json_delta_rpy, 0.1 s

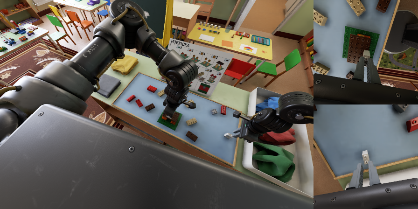R 401 -339 92, 0 0 -100, 98 -21 0, 14. L 385 30 134, 0 0 -100, -98 18 0, 9. Base. Camera 128 21 669, 47 16 -87, 33 -95 0

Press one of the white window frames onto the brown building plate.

{"left": {"grip": 0.00}}
